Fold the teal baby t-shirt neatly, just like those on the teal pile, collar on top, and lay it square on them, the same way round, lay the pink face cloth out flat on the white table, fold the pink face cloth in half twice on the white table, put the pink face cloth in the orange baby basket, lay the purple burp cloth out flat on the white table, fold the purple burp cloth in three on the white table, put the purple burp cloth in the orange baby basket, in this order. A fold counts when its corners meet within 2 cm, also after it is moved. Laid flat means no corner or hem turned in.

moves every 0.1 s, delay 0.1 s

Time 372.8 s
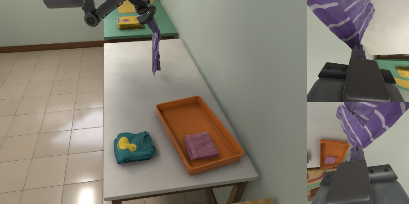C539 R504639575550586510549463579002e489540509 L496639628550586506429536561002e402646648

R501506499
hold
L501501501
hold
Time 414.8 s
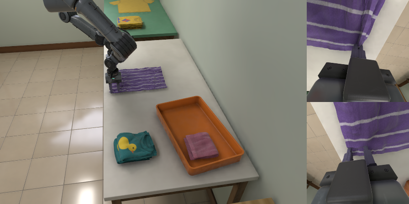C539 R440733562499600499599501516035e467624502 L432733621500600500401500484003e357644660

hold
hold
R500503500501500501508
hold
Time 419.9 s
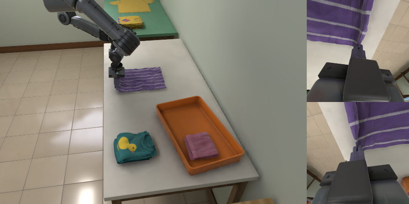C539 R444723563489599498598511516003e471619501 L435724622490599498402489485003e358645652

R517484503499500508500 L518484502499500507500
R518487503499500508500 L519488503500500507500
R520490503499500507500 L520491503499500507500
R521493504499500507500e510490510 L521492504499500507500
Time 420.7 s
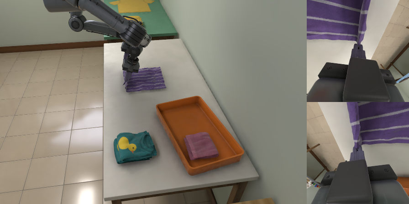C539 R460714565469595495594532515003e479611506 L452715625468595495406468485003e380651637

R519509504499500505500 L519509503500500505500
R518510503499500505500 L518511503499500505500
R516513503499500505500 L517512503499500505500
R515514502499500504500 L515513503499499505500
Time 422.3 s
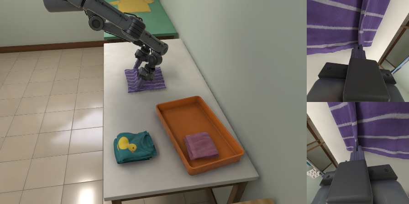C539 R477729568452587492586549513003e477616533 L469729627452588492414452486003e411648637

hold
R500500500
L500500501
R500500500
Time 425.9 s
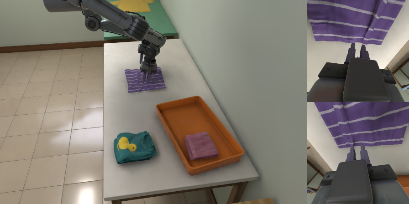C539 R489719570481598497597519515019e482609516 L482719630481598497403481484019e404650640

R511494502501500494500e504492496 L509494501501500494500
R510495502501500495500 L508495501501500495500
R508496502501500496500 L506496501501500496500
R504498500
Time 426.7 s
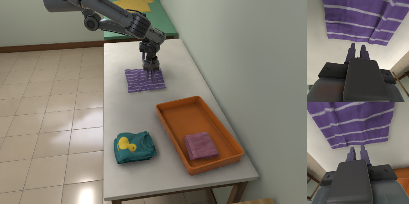C539 R495716571491600499598509516019e483605514 L487716630491600499402491484019e402650642

R489502500 L490502497500500499500
R484503500500500499500 L485503496
R483503500500500498500 L483503496500500498500
R480503500501500498500 L482504495500500497500
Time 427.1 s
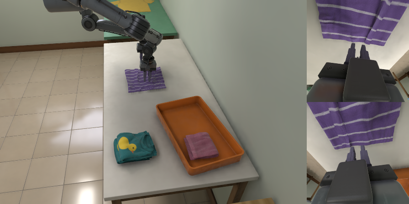C539 R490717571493600499599507516013e482607512 L482717629493600499402493484015e398651643

R476505500501500497500 L479505494501500497500
R473507500500500497500 L477507493501500497500
R473508501501500497500 L476509493500500497500
R473510500501500497500 L476510493500500498500
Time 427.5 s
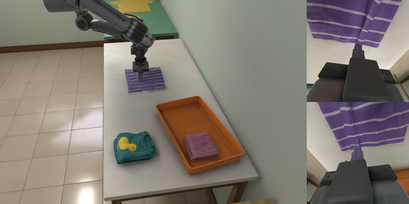C539 R479720571497600500599503516000e480610509 L472720626498600500401498484000e388651645

R473512499500500498500e494509500 L477512493500500498500
R476514500 L480514494
R481515501 L484515495
R488514500 L491513496
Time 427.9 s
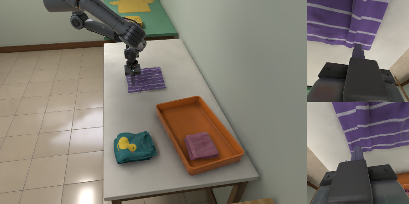C539 R468725571500600500599500516000e477614508 L463725624500600500401500484000e379651649

R496511499 L496511498
R500509499 L500510500
R501508500 L501508501
R501506501 L501506500e502500496
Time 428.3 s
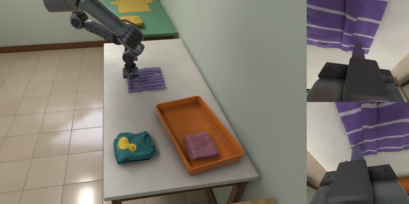C539 R466730571500600500599500516000e475617509 L461730623500600500401500484000e378651650

R501504501 L501504500e502500496
R501504500 L501504500e502501499
R501503500 L501503501e502501500
Le501500500
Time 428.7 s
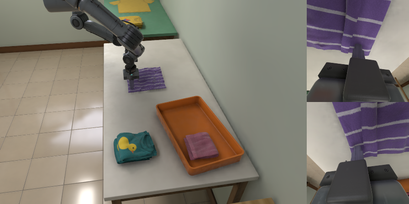C539 R466732571500600500599500516000e474618510 L461732623500600500401500484000e379651649

R500500500
hold
hold
R502500500 L502500500
R504500501 L504500500
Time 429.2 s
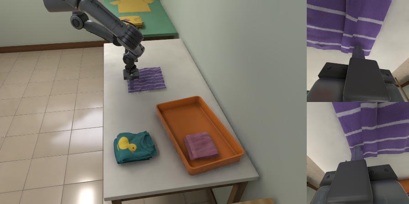C539 R466732571500600500599500516000e474618510 L462732623500600500401500484000e379651649

R507500502 L506500500
R509500502 L507500501
R511500501 L509500502
R513500501 L511500502
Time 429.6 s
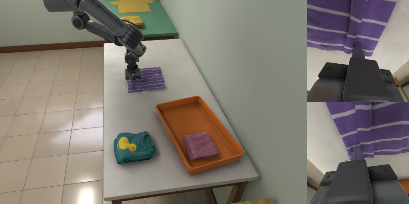C539 R470732571500600500599500516000e475618511 L465733623500600500401500484000e382651648

R515500502 L512500502
R515500503 L513500502
R514500503 L513500502
R514500502 L511500502
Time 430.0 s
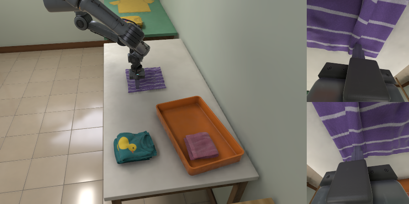C539 R476733572500600500599500516000e476617513 L470733624500600500401500484000e385651647

R511500502 L509500501
R508500502 L508500501
R507500501 L506500501
R505500500e503497503 L504500501
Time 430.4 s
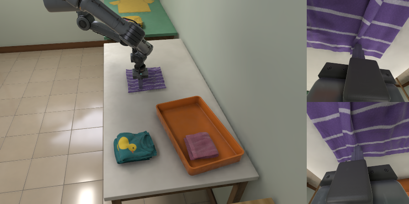C539 R481733573500600500599500516000e476617515 L474733625500600500401500484000e389651646

L502500501
R501500500
hold
hold
R500497500
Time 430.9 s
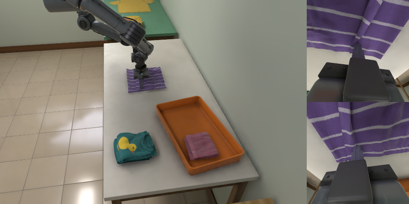C539 R482733573500600500599500516000e477616515 L475733625500600500401500484000e390651646

R500495500
R500494499 L499500500
R500493499 L499499500
R499493498 L499499499
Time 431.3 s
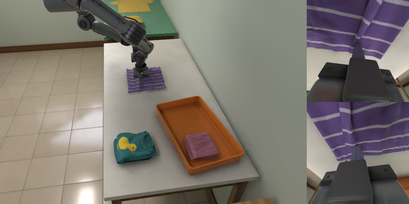C539 R482730573500600500599500516000e478615514 L474733625500600500401500484000e390651646

R497493498 L498499499501500499500
R490496495 L497499500
R481499492500500499500 L496500501500500499500
R472500489500500498500 L495500502
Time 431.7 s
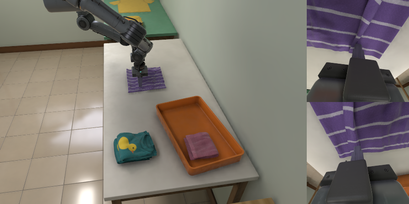C539 R479728571500600500599500516000e478614512 L474732625501600501401501484000e389651647

R468500489 L495499502
R478502492
R491504497 L500500500
R498506499e500501502 L501502500500500499500
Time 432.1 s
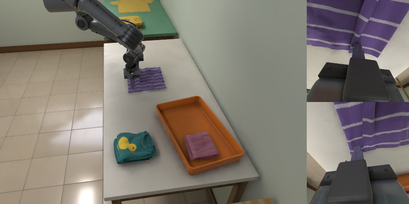C539 R468728567502600500599498516000e475616506 L472732625502600500401502484000e387651647

R499508500e500501504 L500503500
R499508500 L499503500
R499507500 L500502500
R500506500500500499500 L500502500
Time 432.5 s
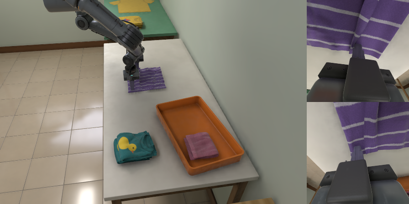C539 R467732567501600500599499516000e475617507 L472733625502600500401502484000e387651648

R500505500
R500503500 L500502500
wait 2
R500501500500500500540 L500502500500500500540
R500501500500500500540 L500502500500500500540
R500501500501500500540 L500502500500500500540
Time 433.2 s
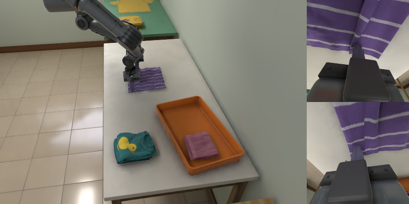C539 R467733567502600500599498516000e474618508 L472733625502600501401502484000e387651648

R500501500501500500540 L500502500500500500540
R499501500500500500539 L500502500500500500540
L498502500500500500532
hold
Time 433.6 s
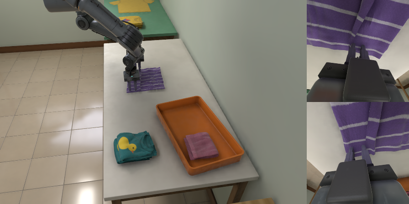C539 R468733568503600500599497516032e474618507 L473733626503600501401503484024e387651648

R498502499
hold
hold
R498502499500500500540 L497502500500500501533
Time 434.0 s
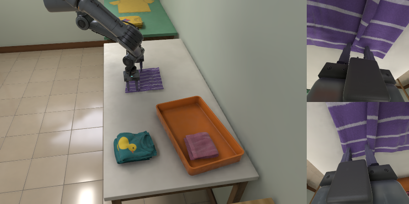C539 R468733568502600500599498516042e474618508 L473733625503600501401503484042e387651648

R498502499500500500540
R498502499500500500540 L498502500500500500500
R498502499500500500540
R498502499500500500540
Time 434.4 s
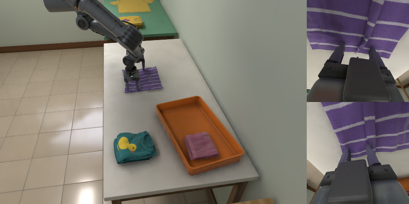C539 R468733568502600500599498516056e474618508 L473733626502600501401502484075e388651648

R498502499500500500528
hold
hold
hold
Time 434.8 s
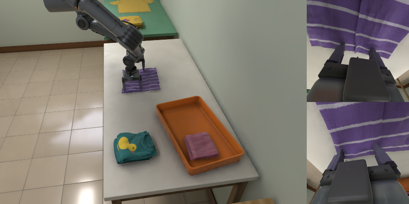C539 R468733568502600500599498516090e474618508 L473733626502600501401502484075e388651648

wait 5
R498499499 L498500500
R498496499 L498497500
R500493499500500500500 L498493500
R501491500 L501491500
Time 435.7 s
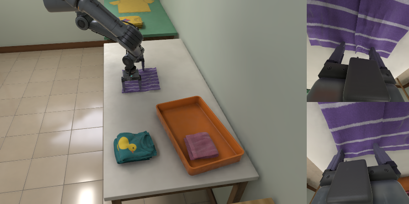C539 R467732567502600500599498516091e474617507 L472732625502600501401502484075e387651648

R501494501 L501494500
hold
R500500500
hold
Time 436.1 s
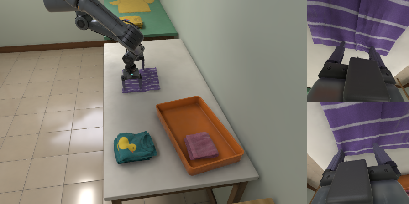C539 R467730568502600500599498516091e475616506 L472730625502600501401502484075e386651648

hold
hold
R500494500500500500460 L501494500500500500460
R502487500500500500460 L502487500500500501460
R508483501500500501460 L505484501500500501460
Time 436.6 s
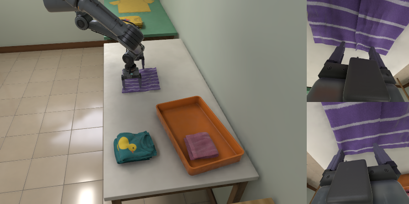C539 R468728567502600500599498516091e475616506 L472728626502600501401502484075e386651648

R514483502 L509483501
R524483503500500500460 L515483503500500501463
R531484504500500501470e511485505 L522483505
R538486503 L526485506
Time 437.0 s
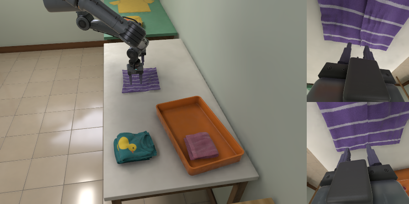C539 R475720568501600500599499516051e478612505 L477720627501600501401501484035e389651647

R539488504 L527488506
R535491504 L524491505
R530493504 L520493504
R525494503 L516494503500500501500
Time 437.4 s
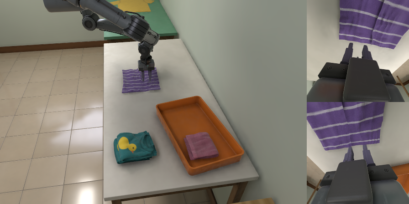C539 R492715570500600500599500516031e482606508 L488715629500600501401501484031e398651645

R519495503 L512496502
R510498501 L507498502
L502499501
hold
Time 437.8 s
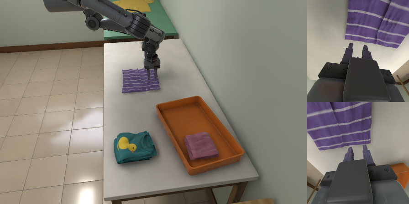C539 R499714571500600500599500516031e483604510 L493714630500600501401500484031e404650644

hold
hold
hold
R502504500500500501503 L502504500500500500503
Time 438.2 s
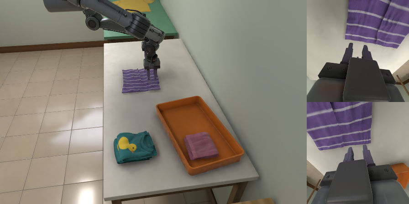C539 R498714571500600500599500516031e483604510 L493714630500600501401500484031e404650644

R505508500 L504508500
R507511501 L506511501
R507513501 L507514501
R508516501 L509516500
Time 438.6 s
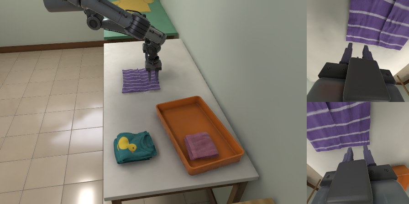C539 R501718571499600500599501516034e483606512 L495718630499600501401500484034e406650644

R510518500 L510518500
R510519500 L509519500
R507519500 L506518501
R504517501e497507513 L503517500
